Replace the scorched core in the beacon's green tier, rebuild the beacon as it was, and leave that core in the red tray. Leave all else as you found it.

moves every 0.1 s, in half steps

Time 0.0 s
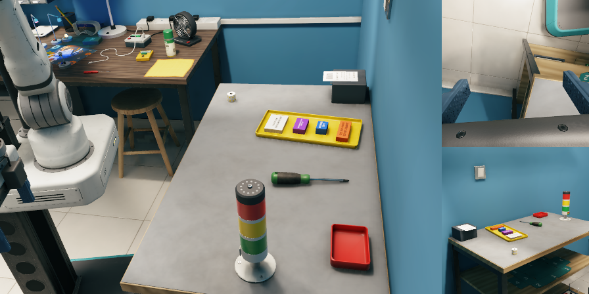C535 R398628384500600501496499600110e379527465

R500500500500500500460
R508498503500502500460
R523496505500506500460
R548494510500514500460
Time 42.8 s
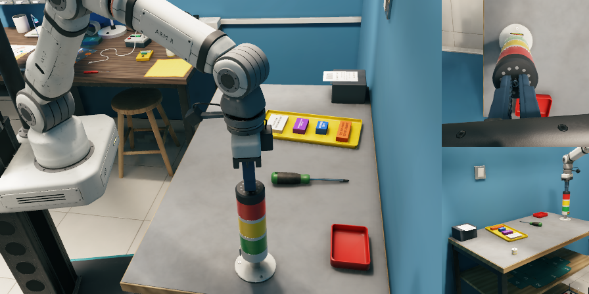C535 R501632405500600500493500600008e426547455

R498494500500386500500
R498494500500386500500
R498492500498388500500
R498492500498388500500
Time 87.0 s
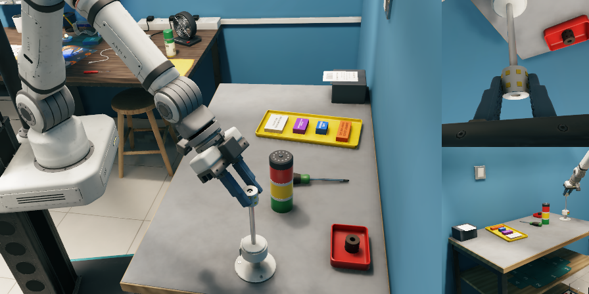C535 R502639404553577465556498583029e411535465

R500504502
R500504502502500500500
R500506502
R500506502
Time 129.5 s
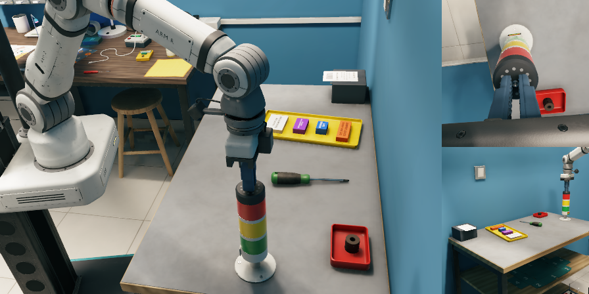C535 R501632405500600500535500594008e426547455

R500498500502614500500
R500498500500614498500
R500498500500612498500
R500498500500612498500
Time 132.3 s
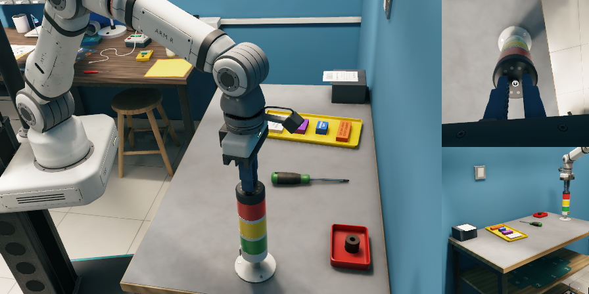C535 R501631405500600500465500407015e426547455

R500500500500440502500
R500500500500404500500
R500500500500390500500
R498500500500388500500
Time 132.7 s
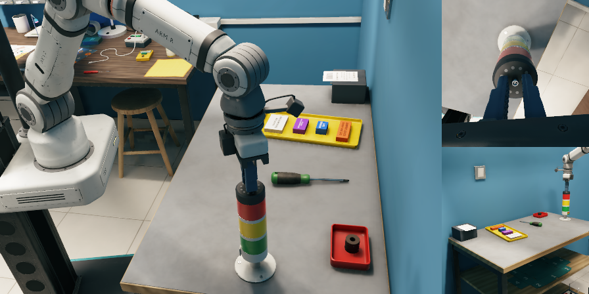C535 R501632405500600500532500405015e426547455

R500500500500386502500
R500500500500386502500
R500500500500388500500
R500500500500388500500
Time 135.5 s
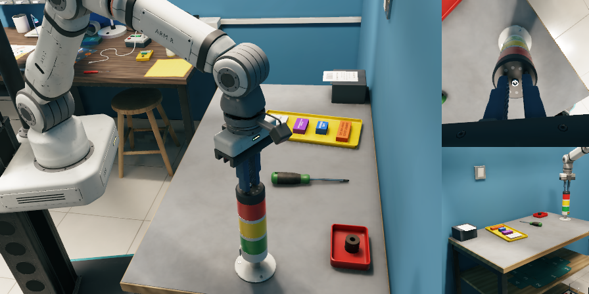C535 R501631405500600500428500431015e426547455

R500500500500502500485
R500500500
R500500500500500500500
hold
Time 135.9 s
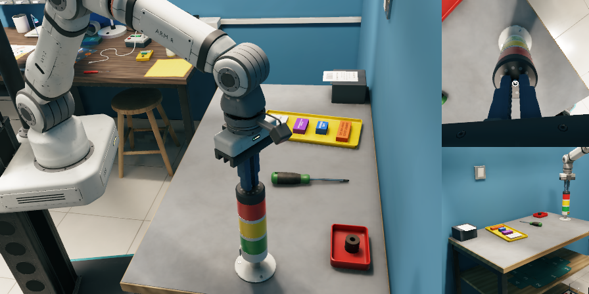C535 R501632405500600500428500431008e426547455

hold
hold
R500500500500518500500
R500500500500560500500
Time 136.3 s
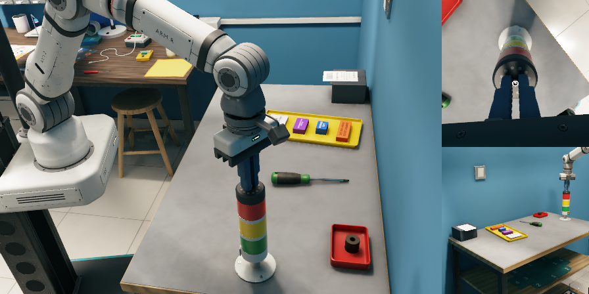C535 R501632405500600500421500439007e426547455

R500500500500596500500
R500500500502610498500
R500500500502612498500
R500500500500612500500
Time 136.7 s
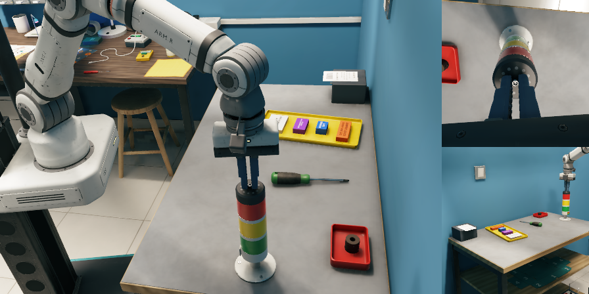C535 R501632405500600500401500515007e426547454

R500500500500612500500
R500500500500612500500
R500500500500614500500
R500500500500614500500
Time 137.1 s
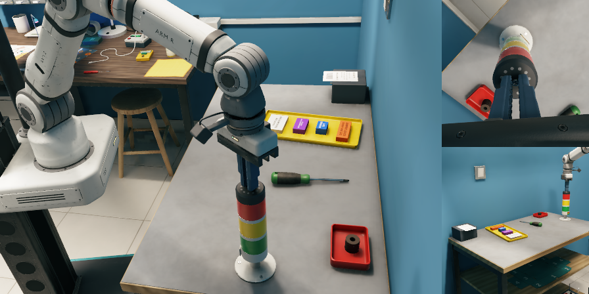C535 R501632405500600500445500584007e426547455

R500500500500612498500
R500500500500612498500
R500500500502612498500
R500500500502612500500
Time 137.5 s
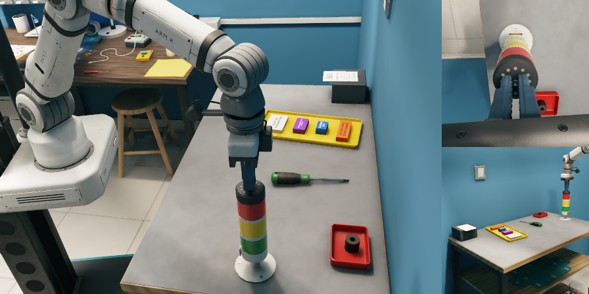C535 R501632405500600500525500597007e426547455

R500500500502614500500
R500500500500614500500
R500500500500612500500
R500500500500612498500
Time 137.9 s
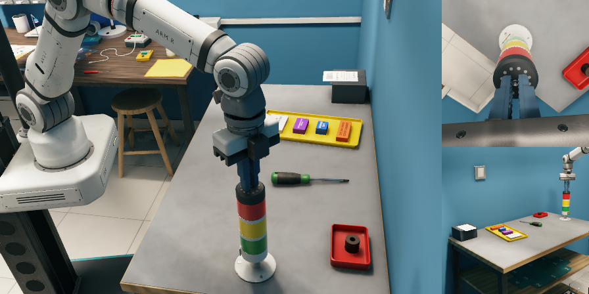C535 R501632405500600500589500546007e426547454

R500500500500612498500
R500500500500612500500
R500500500502614500500
R500500500502614498500
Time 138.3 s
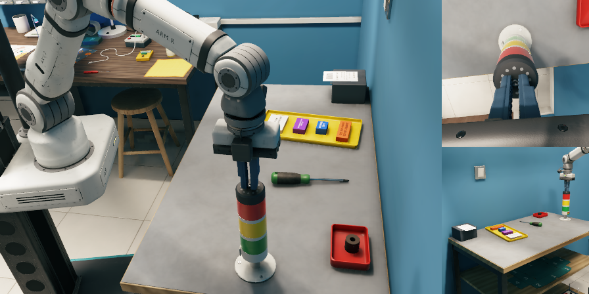C535 R501632405500600500594500465007e426547454

R500500500500612498500
R500500500500612500500
R500500500500612500500
R500500500500612500500
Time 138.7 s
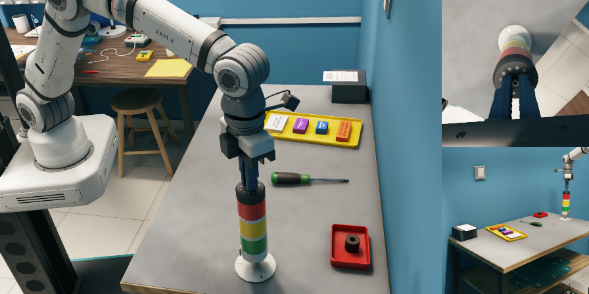C535 R501632405500600500538500407007e426547454

R500500500500614498500
R500500500500614498500
R500500500500596500500
R500500500500552500500
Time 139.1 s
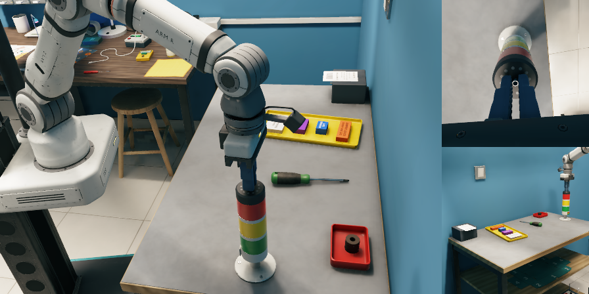C535 R501632405500600500465500406007e426547455

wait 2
R500500500500500500500
hold
R500500500500500500510
R500500500500500500508
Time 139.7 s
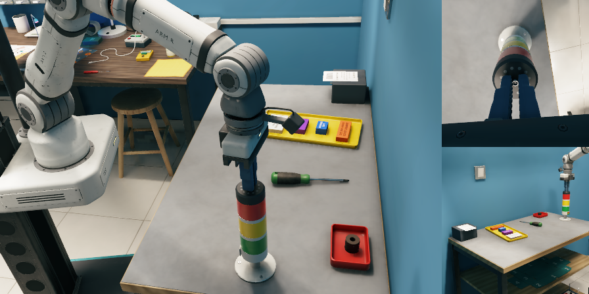C535 R501632405500600500463500407010e426547455

hold
hold
R498500500500482500500
R500498500500440500500
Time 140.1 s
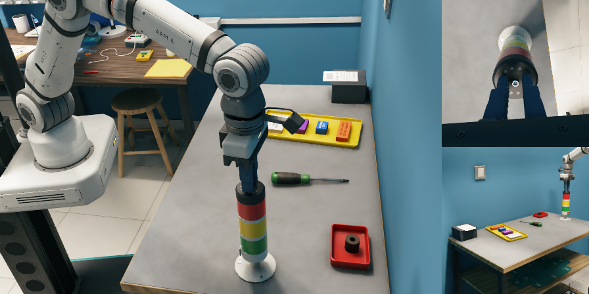C535 R501632405500600500468500405015e426547455

R500498500500404500500
R500500500500390500500
R500500500500388500500
R500498500500388502500
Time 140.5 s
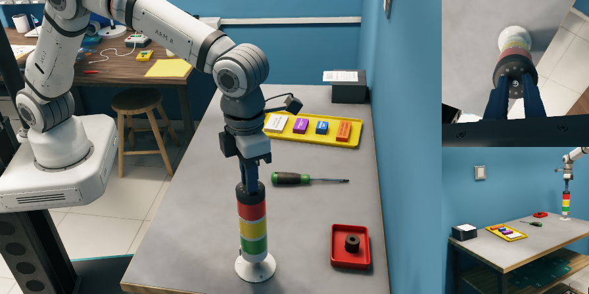C535 R501632405501600500542500409015e426547454

R500498500500386502500
R500500500500386500500
R498500500500388500500
R498500500500388500500
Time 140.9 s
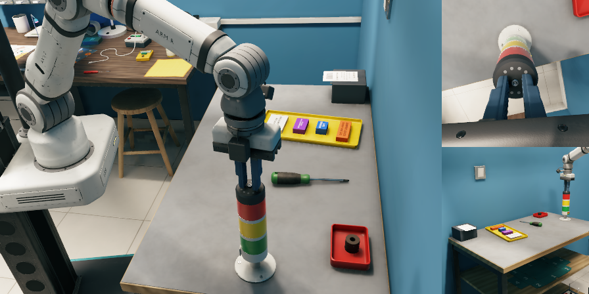C535 R501632405500600500596500470015e426547454

R500500500500388500500
R500500500500388500500
R500500500498388500500
R500500500498386500500
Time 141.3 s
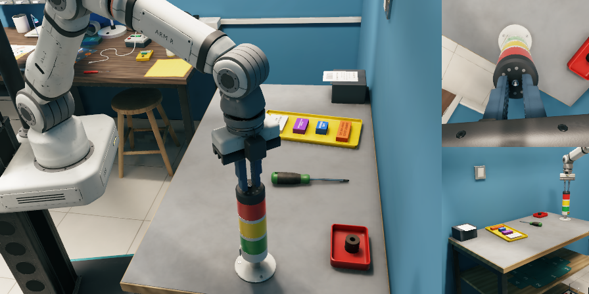C535 R501632405500600500586500551015e426547455

R500498500500386500500
R500498500500388502500
R500500500500388502500
R500500500500388500500
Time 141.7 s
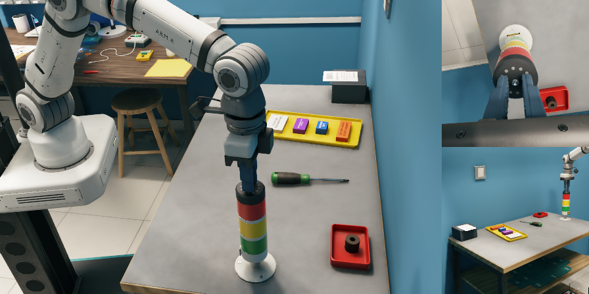C535 R501632405500600500520500598015e426547454

R500500500500388500500
R498500500498388500500
R500500500498386500500
R500498500500386500500
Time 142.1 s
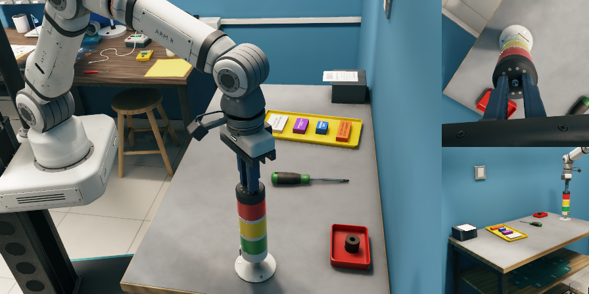C535 R501632405500600500441500580015e426547455

R500498500500388500500
R500500500500388500500
R500500500500388500500
R500500500498388500500
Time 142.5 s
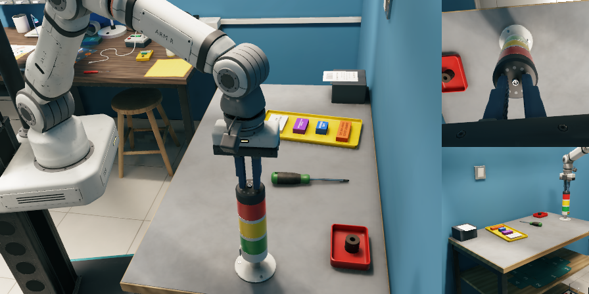C535 R501632405500600501401500510015e426547454

R498500500498388500500
R498500500500386500500
R500500500500404502500
R500500500500448500500
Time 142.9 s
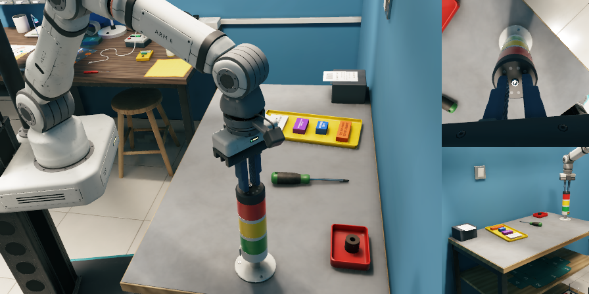C535 R500632405500600500419501442015e426547454

R500500500500484500500
hold
R500500500
hold
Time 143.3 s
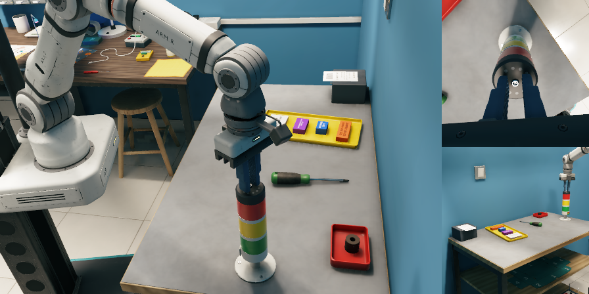C535 R501632405500600500428500431015e426547454

hold
hold
R500500502
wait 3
R500500500500500500485
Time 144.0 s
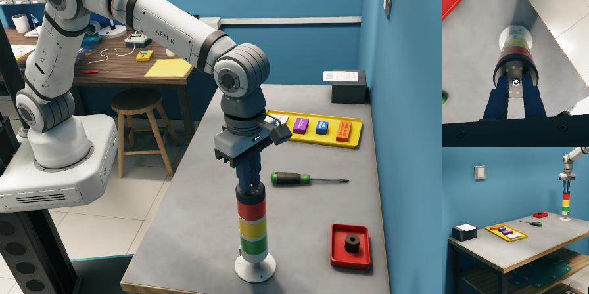C535 R501632405500600500427500431015e426547455

hold
hold
hold
hold
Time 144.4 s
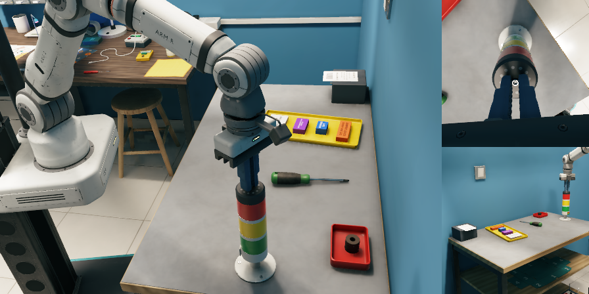C535 R500632405500600500427500431008e426547455

hold
R500500500500516500500
R500500500500560498500
R500500500500596498500
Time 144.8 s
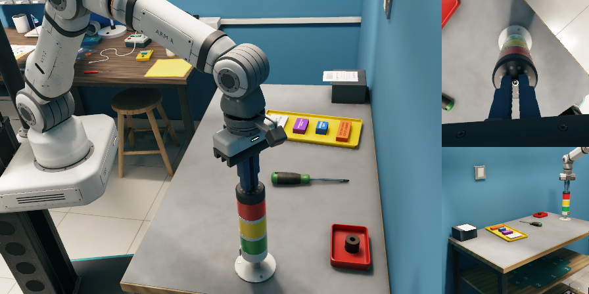C535 R500632405500600500416500446008e426547455

R500500500500610500500
R500500500500612500500
R500500500500612500500
R500500500500612500500
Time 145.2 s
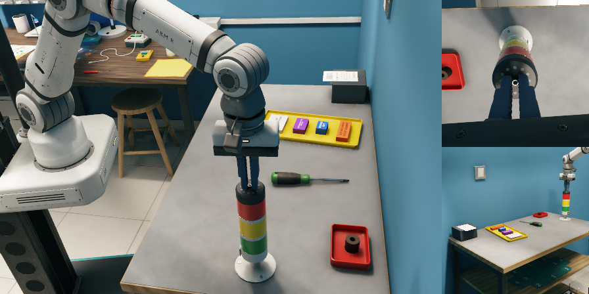C535 R501632405500600500403500525008e426547455

R500500500502614500500
R500500500502614498500
R498500500500612498500
R498500500500612500500
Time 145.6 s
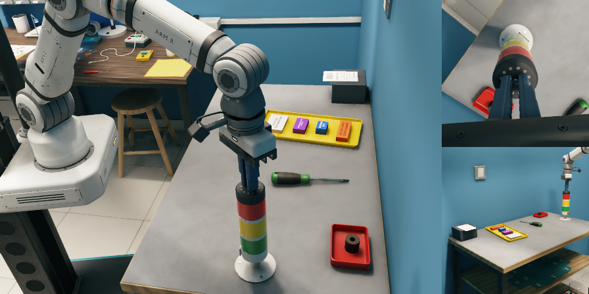C535 R501632405501600500454500589008e426547455

R498500500500612500500
R498500502502612500500
R498500502502614500500
R498500502502614500500
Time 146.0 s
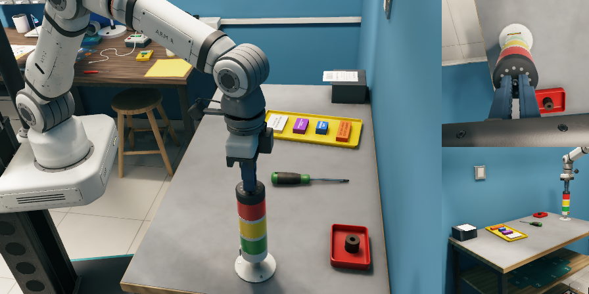C535 R501632405500600500535500594008e426547455

R498500502502612500500
R498500502502612500500
R498500502502612500500
R498500502500612500500
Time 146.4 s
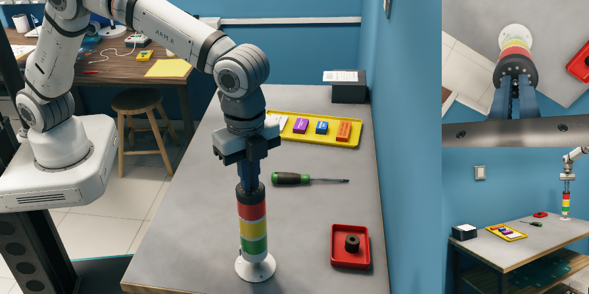C535 R501632404500600500593500537008e426547455

R501500504500614500500
R501500504502614498500
R501500504502612498500
R501500504502612498500
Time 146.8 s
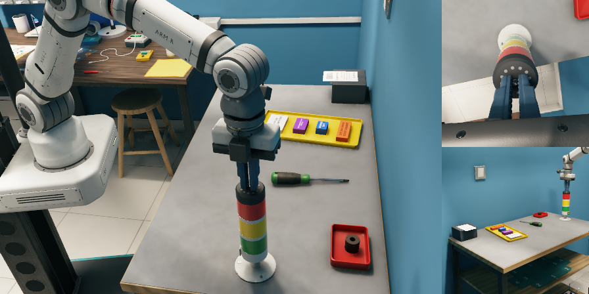C535 R500632404500600500590500456008e426547455

R501500504502612500500
R501500504502612500500
R500500502500612498500
R502500502500612498500
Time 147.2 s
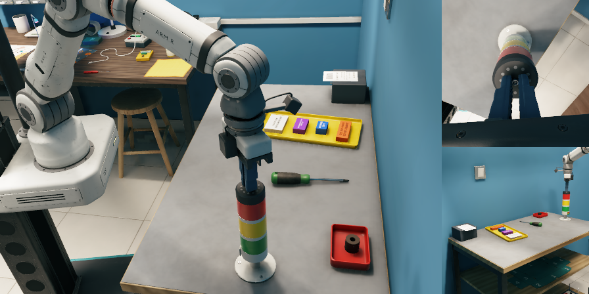C535 R500632405500600500528500404007e426547455

R502500502500614498500
R502500502500596500500
R502500502500552500500
hold
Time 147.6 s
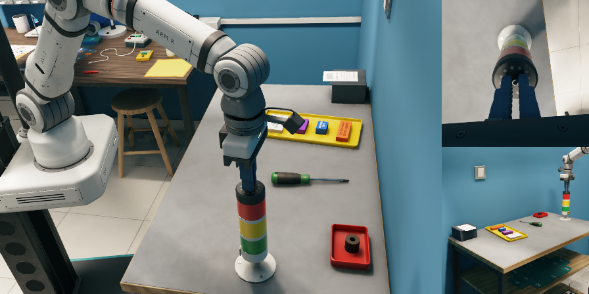C535 R500632405500600500464500407007e426547455

R502500502500502498500
hold
hold
R502500502500498500510
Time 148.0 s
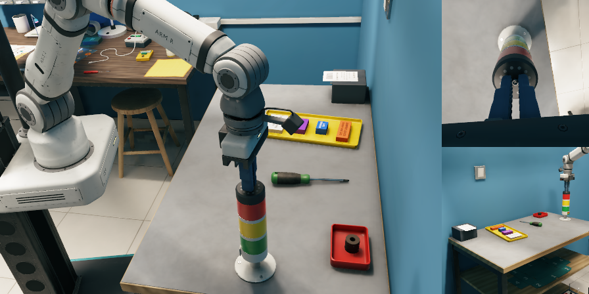C535 R500632405500600500463500407007e426547455

R502500502500498500508
hold
hold
R498500500500482500500
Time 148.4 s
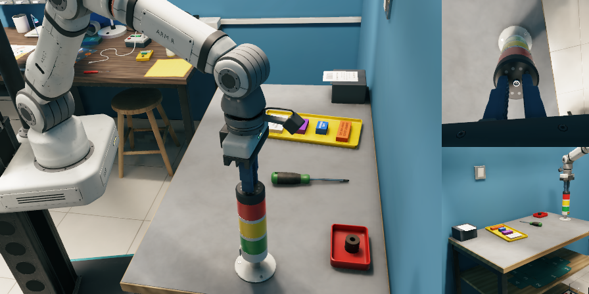C535 R501632405500600500465500406015e426547455

R498498500500440500500
R500498500500404500500
R500498498500390500500
R500500498500388500500
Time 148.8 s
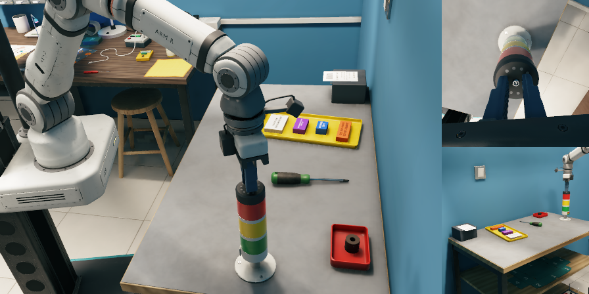C535 R501632405500600500532500405015e426547455

R500500500500386502500
R500500500500386502500
R500498500500388500500
R500498500500388500500
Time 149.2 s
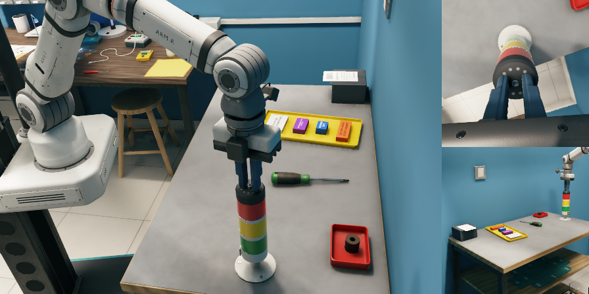C535 R501632405500600500592500461015e426547455

R500498500500388500500
R500500500500388500500
R500500500498388500500
R498500500498386500500
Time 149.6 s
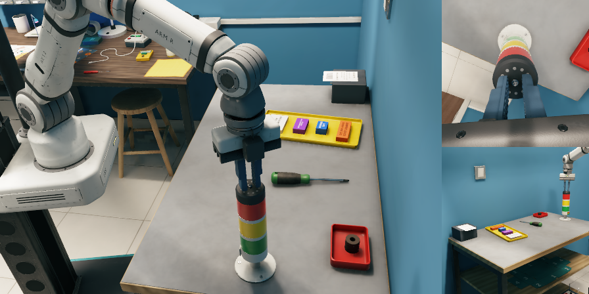C535 R501632405501600500591500542015e426547455

R500500500500386502500
R500500500500388502500
R500500500500388500500
R498498500500388500500
